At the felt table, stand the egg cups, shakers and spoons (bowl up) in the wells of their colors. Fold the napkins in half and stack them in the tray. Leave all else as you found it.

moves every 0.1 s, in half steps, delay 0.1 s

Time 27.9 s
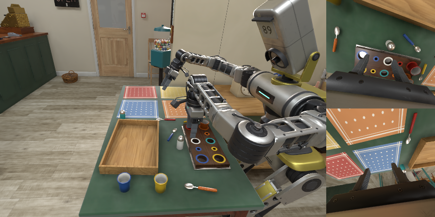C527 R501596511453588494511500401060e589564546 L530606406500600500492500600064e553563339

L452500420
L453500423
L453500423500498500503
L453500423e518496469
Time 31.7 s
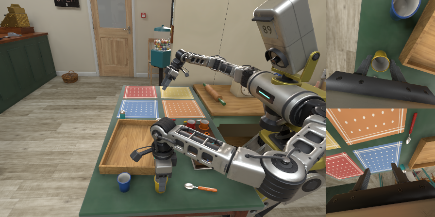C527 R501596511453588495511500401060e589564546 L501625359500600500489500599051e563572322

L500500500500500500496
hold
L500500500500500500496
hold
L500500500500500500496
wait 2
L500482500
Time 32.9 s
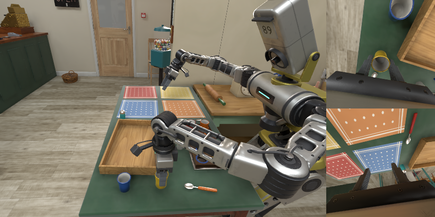C527 R501596511453588495511500401060e589564546 L501618359500600500489500599045e563568322

L554460530
L569478537500502500500
L575490539
L576498542501502498500
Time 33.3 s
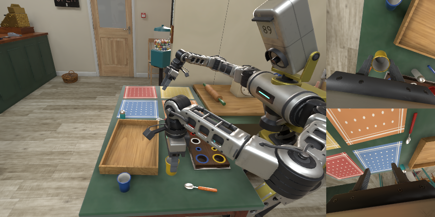C527 R501596511453588494511500401060e589564546 L511608365499600500489500599045e565565318

L576498542
L574498541e506494492
L574498541501502498500
L576498542
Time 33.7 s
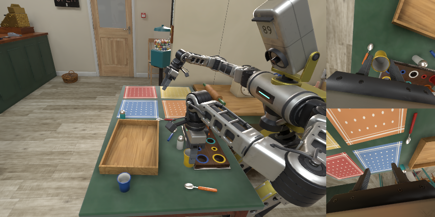C527 R501596511453588495511500401060e589564546 L527608374499600500490500599045e568565315

L576496542
L574498541
L573498543499502497500
L573500543
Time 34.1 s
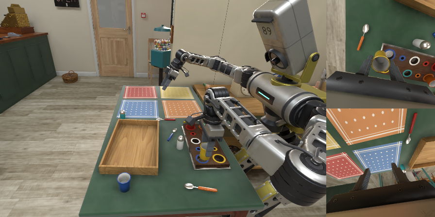C527 R501596511453588494511500401060e588565546 L544607383500600500491500600045e568565316

L572506540500502500500
L556520531
L538534523
L520536513
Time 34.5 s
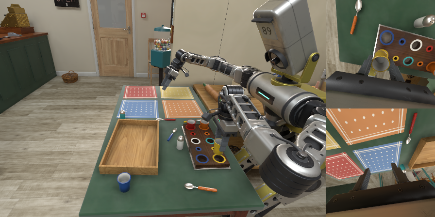C527 R501596511453588495511500401060e588565546 L558609391500600499492501600045e564565320

L508530506
L504516502
L502506501
hold
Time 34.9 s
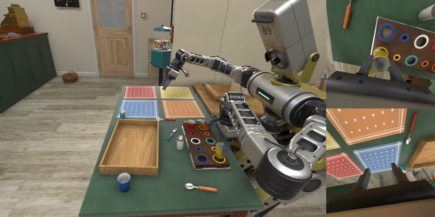C527 R501596511453588495511500401060e588565546 L561615393500600500492500600045e563569321

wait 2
L498502499
L499506502
L499510502
L500512500
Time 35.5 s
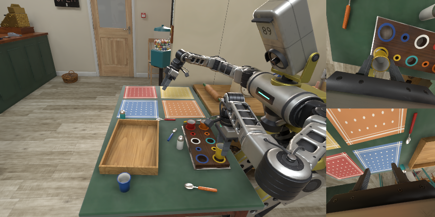C527 R501596511453588495511500401060e589565546 L561616393500600500492500600045e563569321

L500512500
L500512500
L500510500
L500510500
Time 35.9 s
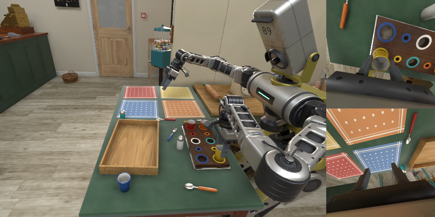C527 R501596511453588495511500401060e589565546 L561619393500600500492500600045e563571321

L500512500
L500512500
L500512500
L500510500
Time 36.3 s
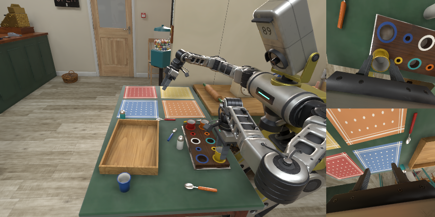C527 R501596511453588495511500401060e589565546 L561621393500600499492501600045e563572321

L500510500
L500508500
L500506500
hold
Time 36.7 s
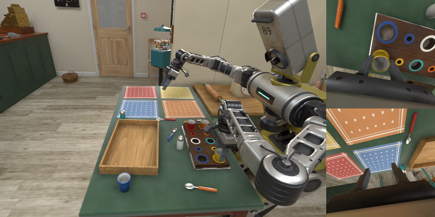C527 R501596511453588495511500401060e589565546 L561623393500600500492500600045e564573321

hold
L500502500500500500519
hold
hold
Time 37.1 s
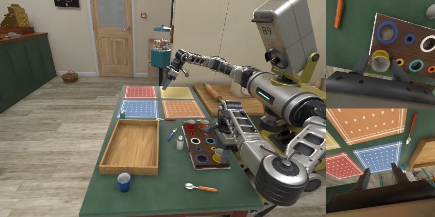C527 R501596511453588495511500401060e589565546 L561623393500600500492500600064e564573321

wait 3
L500482500
L500462500
L498440499
L489430495499500502500
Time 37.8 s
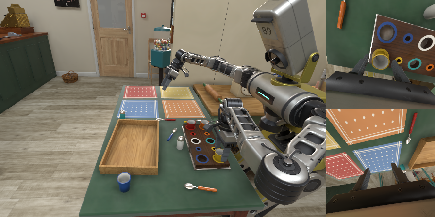C527 R501596511453588495511500401060e588565546 L561620393500600500492500600064e563572321

L464438487499500506500
L442456477500502509500e513470484
L426476470500502511500
L418494467498500514500
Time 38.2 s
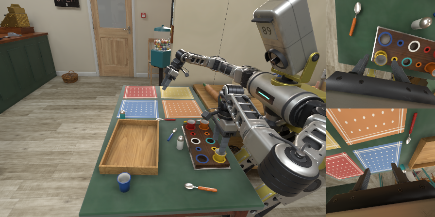C527 R501596511453588494511500401060e589564546 L554607390496600500493500600064e564564319

L417502466498500514500
L416502468500502515500
L416500468500502515500
L417500466498502514500
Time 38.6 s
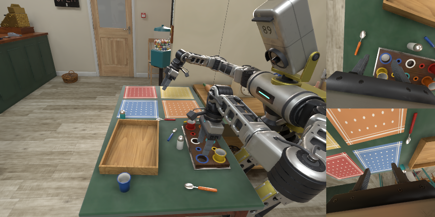C527 R501596511453588495511500401060e589564546 L536606383486599499494500600064e567564316

L417500466498500514500
L417502466500500515503e504500495
L416502468500502515500e501496498
L416500468500502515500
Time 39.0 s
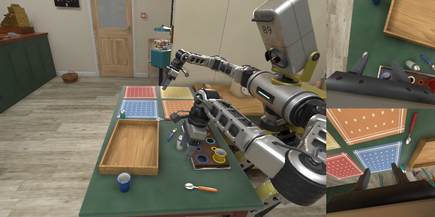C527 R501596511453588495511500401060e589564546 L518606376476597499494500600067e568565315

L416498468499502517500
L418500469500500515500
L418504469499500513500
L417508470499502513500
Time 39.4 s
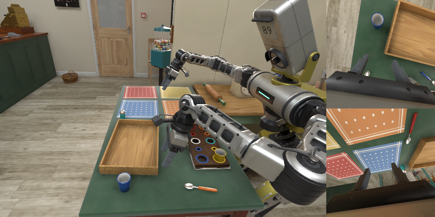C527 R501596511453588495511500401060e589564546 L500606368466594499495500600067e567565316

L418514473500502511500
L421520477
L432524481e478502532
L443522486
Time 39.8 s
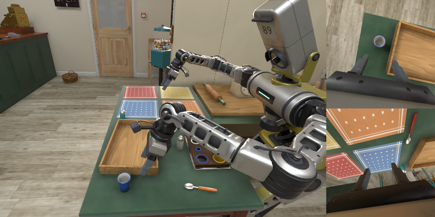C527 R501596511453588495511500401060e589564546 L483609362460592498496500600067e563567321

L456516490
L470514494
L484506497
hold
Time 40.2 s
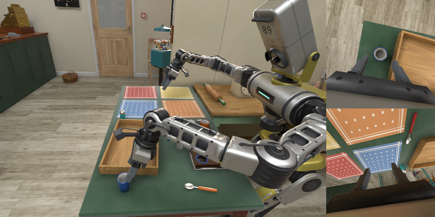C527 R501596511453588495511500401060e589564546 L473613359460592499496500600067e559568327

L499500502
hold
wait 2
L498508499
L492518499
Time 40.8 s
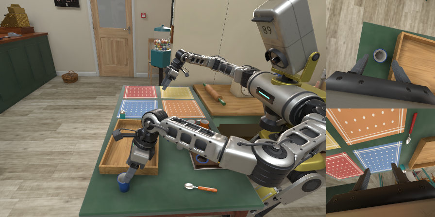C527 R501596511453588495511500401060e589564546 L472614359460592499496500600067e559568328

L487530499499500502500
L485536500
L485536500
L486530498
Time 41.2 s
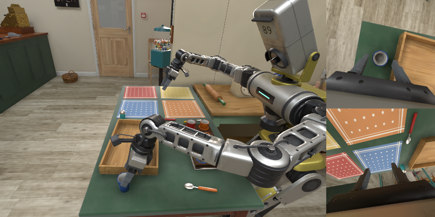C527 R501596511453588495511500401060e589564546 L470619359459591498496500600067e558571330

L490522498
L492514499
L496508500
L500504500502498501500
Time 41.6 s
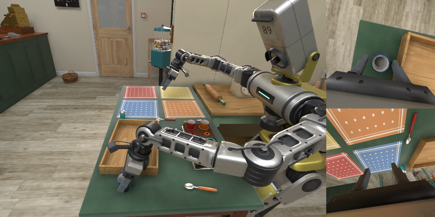C527 R501596511453588495511500401060e589564546 L467624359459591498496500600067e557573332

L500500500
hold
L500500500500500500496
hold
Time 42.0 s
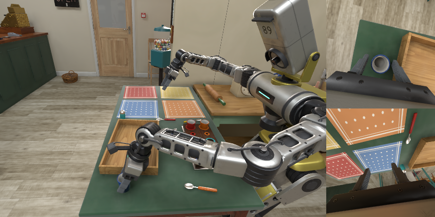C527 R501596511453588495511500401060e589564546 L467625359459591499495499600067e557573332

L500500500500500500496
hold
L500500500500500500496
hold
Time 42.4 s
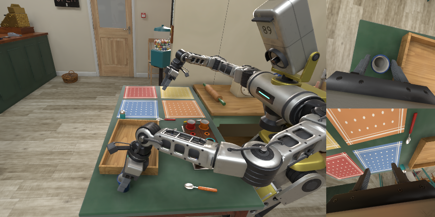C527 R501596511453588495511500401060e589564546 L467625359459591499495499600059e557573332

L500500500500500500496
hold
L500500500500500500496
hold
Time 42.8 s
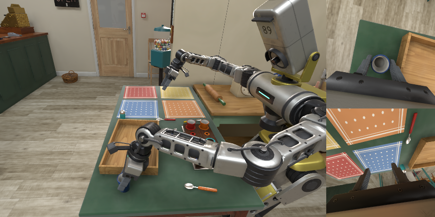C527 R501596511453588495511500401060e589564546 L467625359459591499495499600051e557573332

L500500500500500500496
hold
L500500500500500500496
hold
L500500500498500499496
hold
